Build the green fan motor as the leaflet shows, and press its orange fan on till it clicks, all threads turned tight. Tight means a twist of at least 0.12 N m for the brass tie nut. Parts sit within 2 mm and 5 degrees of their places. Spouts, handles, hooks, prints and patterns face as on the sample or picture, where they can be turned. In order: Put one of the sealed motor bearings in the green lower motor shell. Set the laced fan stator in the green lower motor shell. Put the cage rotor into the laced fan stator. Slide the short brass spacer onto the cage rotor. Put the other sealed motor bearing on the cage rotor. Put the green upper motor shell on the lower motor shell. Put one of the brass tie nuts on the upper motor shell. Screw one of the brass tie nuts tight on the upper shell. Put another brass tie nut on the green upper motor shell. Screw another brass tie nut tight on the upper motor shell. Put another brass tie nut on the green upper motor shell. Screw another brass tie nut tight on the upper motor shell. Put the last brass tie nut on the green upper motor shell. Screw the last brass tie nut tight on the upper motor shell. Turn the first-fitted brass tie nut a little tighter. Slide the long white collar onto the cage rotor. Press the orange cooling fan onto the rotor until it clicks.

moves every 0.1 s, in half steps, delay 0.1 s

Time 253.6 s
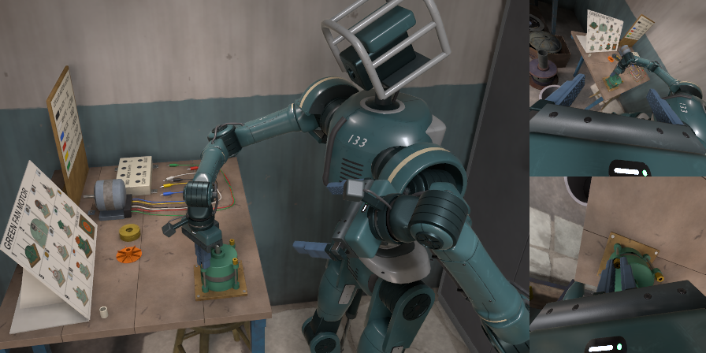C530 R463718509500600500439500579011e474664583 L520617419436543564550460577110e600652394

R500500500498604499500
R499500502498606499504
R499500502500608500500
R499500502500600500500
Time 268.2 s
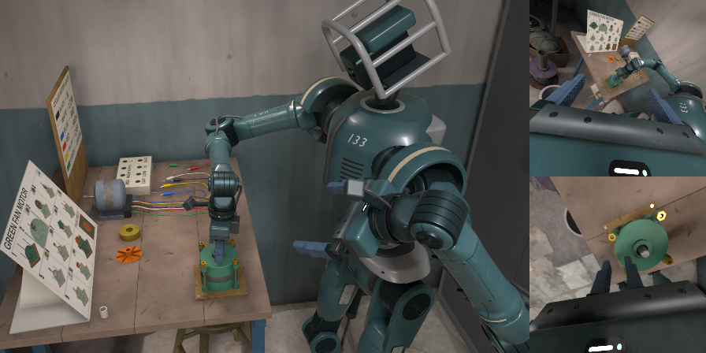C530 R470711508490600498500502600029e472659584 L520617419436543564550460577110e599652394

R401516473493480522500
R399516472495480523500
R398516471495480523500
R399516472495480523500
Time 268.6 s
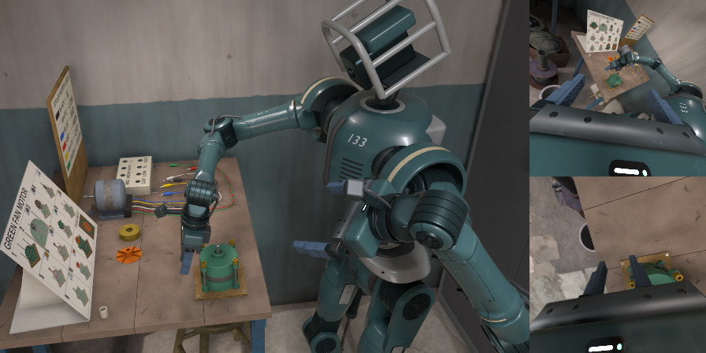C530 R448715502475596492484504599040e472657581 L520617419436543564550460577110e599652394

R399516472495480523500
R401516470493480522500
R399516472492480523500
R402518471494480525500
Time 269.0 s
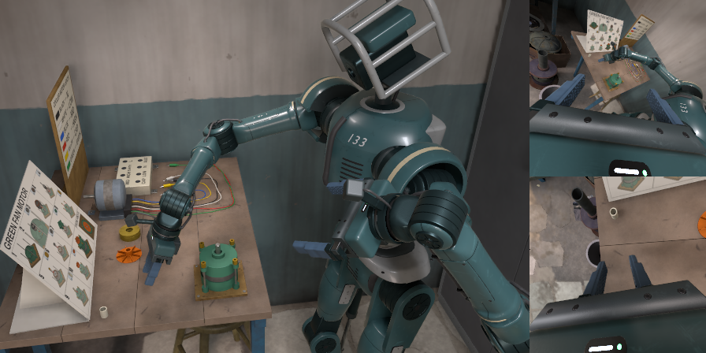C530 R425718496461591483469504595040e472658576 L520617419436543564550460577110e599652394

R404522472495480523500
R410526474494480520500
R425530476494484520500
R444534481497486517500
